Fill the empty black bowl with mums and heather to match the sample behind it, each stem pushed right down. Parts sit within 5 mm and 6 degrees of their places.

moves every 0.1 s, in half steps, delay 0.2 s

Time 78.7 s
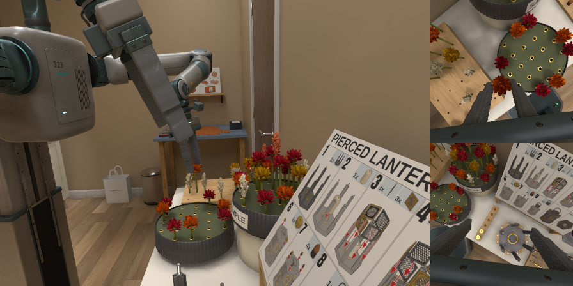C513 R484514349535593514537500407128e395473289 L480570459518598491451500413039e484475546

hold
L498500499
hold
hold
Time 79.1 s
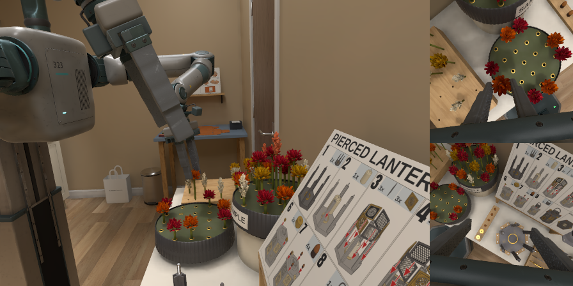C513 R483514349535593514537500407128e395473289 L479572454518598490451500413039e487478538

L499514502
L501528504
L499538504
L499540504
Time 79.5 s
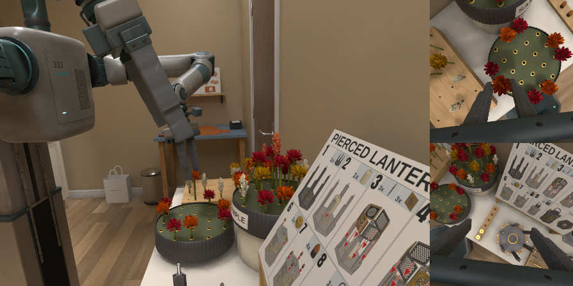C513 R483514349535593514537500407128e395473289 L479573453518598490451500413039e487478538

L499548502
L499556502
L499556502e499540490
L499548502
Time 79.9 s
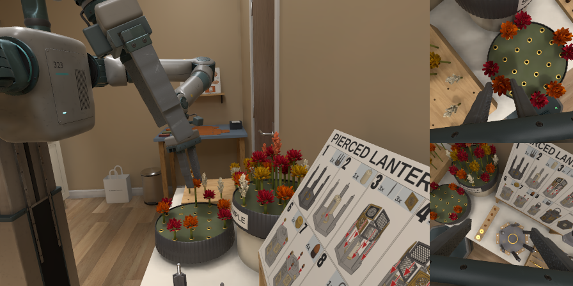C513 R483514349535593514537500407128e395473289 L479580454518598490451500413039e487484538

L499530502
hold
hold
hold
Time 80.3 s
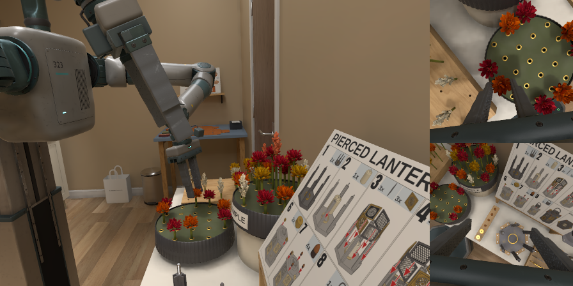C513 R483514349535593514537500407128e395473289 L479588454518598490451500413039e487490537

hold
L499502502500500500510
hold
hold
L496498501
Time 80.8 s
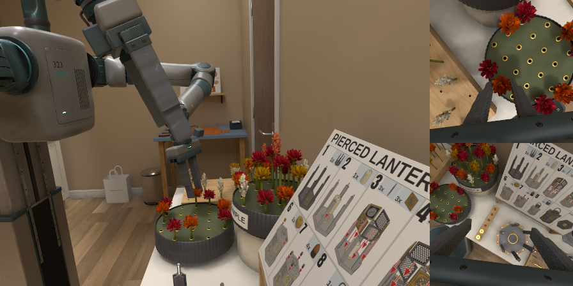C513 R483514349535593514537500407128e395473289 L479588454518598490451500413047e487490537

L496494501
L497472503
L502446506500502500500
L511422518500508500500
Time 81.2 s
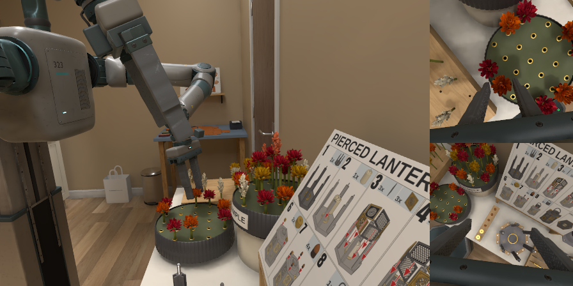C513 R484514349535593514537500407128e395473289 L479588454518598490451500413049e487490537

L523416531500518500500
L539436549500528500500e481432564
L551466562500536500493
L560490572500542500500
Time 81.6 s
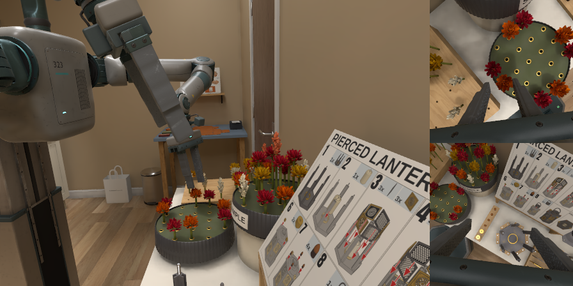C513 R484514349535593514537500407128e395473289 L481578456518598489447500415049e486482541

L563500573500544500500
L562504572500542500500
L557504569500540500500
L548504557501534498500
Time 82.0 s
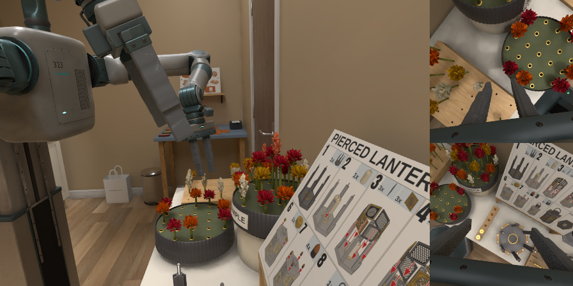C513 R483514349535593514537500407128e395473289 L491574466514598485429500430042e481475555

L536502546501526498500
L521500529501516498500
L511498516500508500500
L502498506
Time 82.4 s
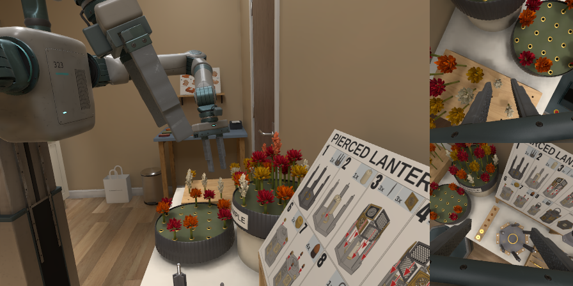C513 R483514349535593514537500407128e395473289 L500575476511598483416500446042e477474564

Le501496498
hold
hold
hold
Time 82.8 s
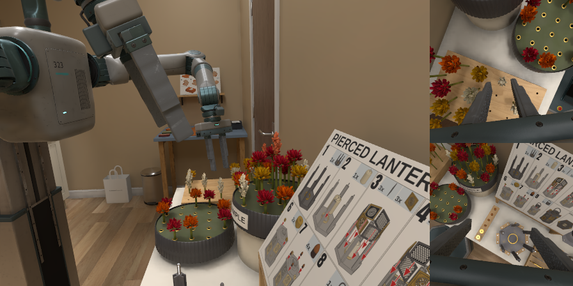C513 R483514349535593514537500407128e395473289 L501575478511598482414500449042e476473566

L496526501
L494554502
L494576502
L497576503e507550488
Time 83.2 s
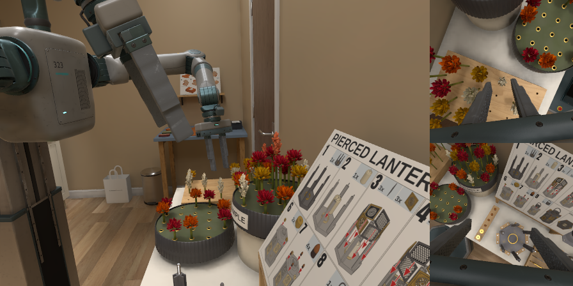C513 R483514349535593514537500407128e395473289 L501576478511598482414500449042e476473565

L499564502e507540488
L497548503e506530486
L496528501
hold
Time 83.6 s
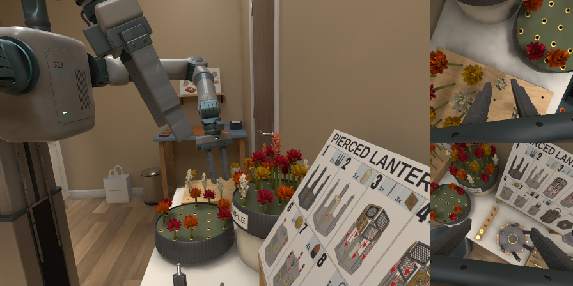C513 R484514349535593514537500407128e395473289 L501588478510598483414500449042e477482563

L499502502
L499500502500500500478
hold
hold
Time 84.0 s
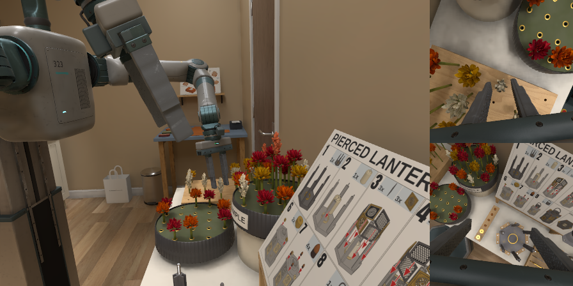C513 R483514349535593514537500407128e395473289 L501592478511598483414500449042e478484562

hold
L499494502
L499470502499500498492
L498440501
L496404501
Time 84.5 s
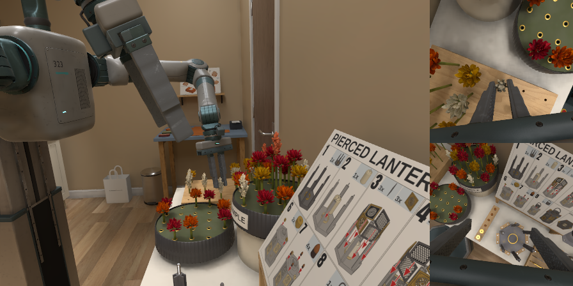C513 R483514349535593514537500407128e395473289 L501592478510598483414500449025e478484562

L493382496500500500500e491426511
L478378475e499422490
L459390452e508428471
L441410425e521440442
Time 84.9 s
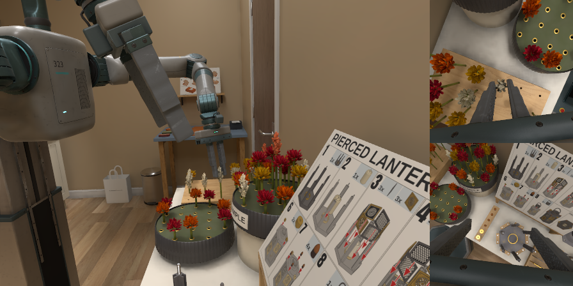C513 R483514349535593514537500407128e395473289 L501579478512598482414501449025e476476565

L428428410
L421442400
L418452397
L416466395
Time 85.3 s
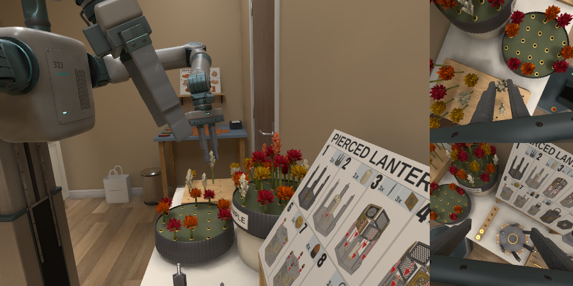C513 R483514349535593514537500407128e395473289 L492562467511598483414501449025e479464558

L413480394e531486378
L414490391e527490371
L414496390
L414500390498502501500
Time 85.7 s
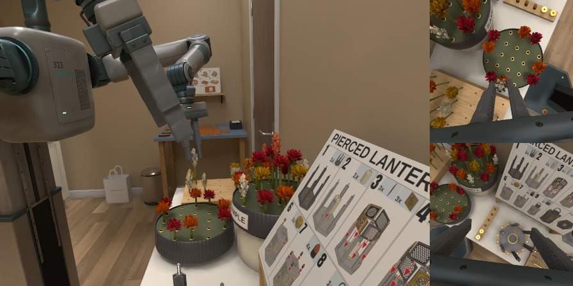C513 R483514349535593514537500407128e395473289 L481556451511598483414501449025e484460539

L415510393
L426538409
L440566430
L459576452
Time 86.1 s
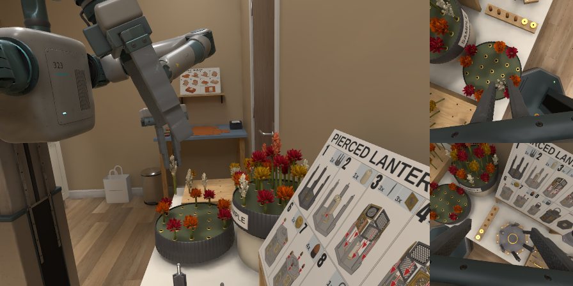C513 R484514349535593514537500407128e395473289 L465556430511598483414501449025e488460515

L473568470e501554448
L485542485e500532471
hold
L496504499
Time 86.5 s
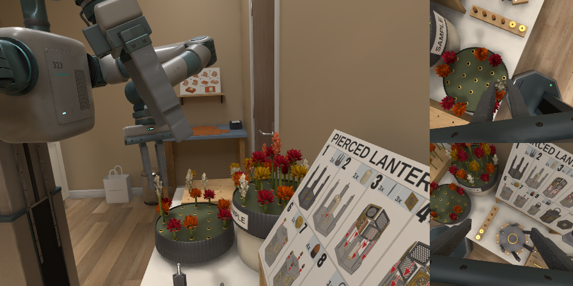C513 R483514349535593514537500407128e396473289 L457566420511598483414500449025e488470500

hold
hold
hold
L499516504
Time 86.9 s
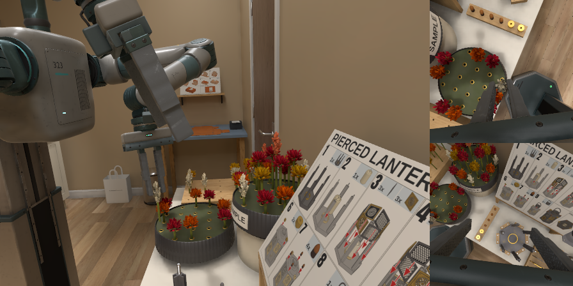C513 R483514349535593514537500407128e395473289 L456570419511598482414500449025e488472499

L499532504
L497540505
L497540503
L499548502
L499558502
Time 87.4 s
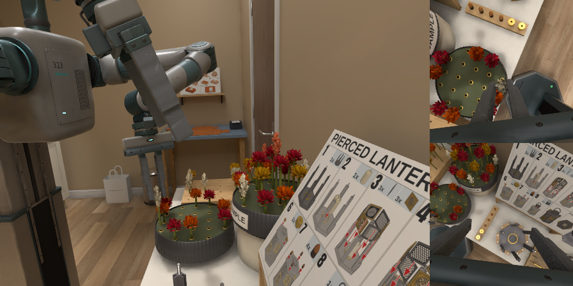C513 R483514349535593514537500407128e395473289 L456574419511598482414500449025e488475499

L499558502
L499548502
L499528502
L499512502
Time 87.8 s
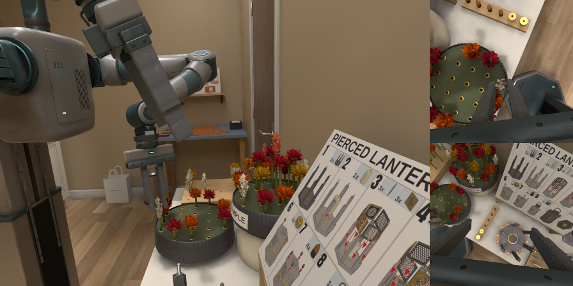C513 R483514349535593514537500407128e395473289 L456583419510598482414500449025e488483498

hold
hold
L499502502500500500512
hold
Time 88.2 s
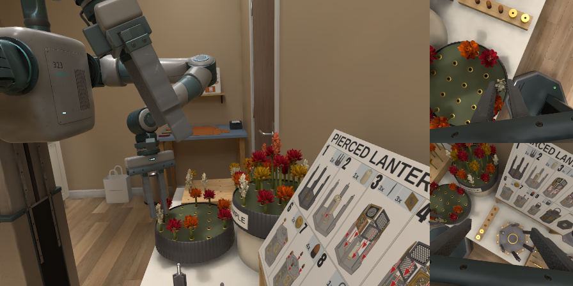C513 R483514349535593514537500407128e395473289 L456587419511598482414500449025e488486498

hold
hold
L497482503e499484496
L498456507e502460501
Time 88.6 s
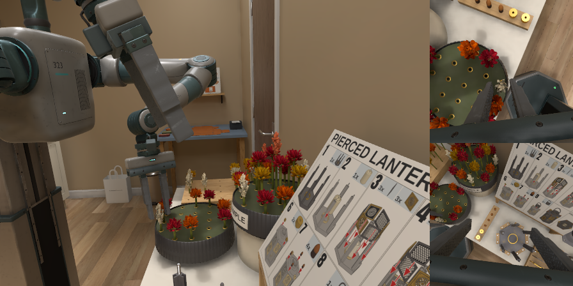C513 R484514349535593514537500407128e395473289 L456587419511598482414500449037e488486498

L503426516500496500500
L509404531500492500500
L520408555500486500500
L531442587500478500500
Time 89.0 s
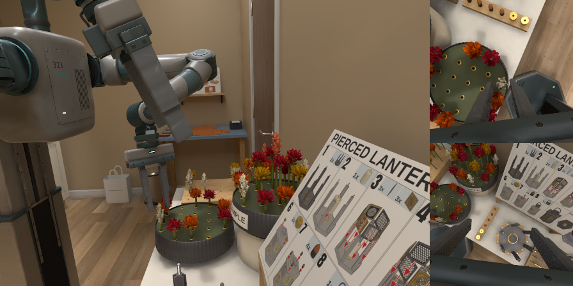C513 R483514349535593514537500407128e395473289 L457580420511598482414500448037e489481498

L541480613500472500505e501480612
L547504626500468500500e498494623
L550514629500468500500
L548516630500466500500
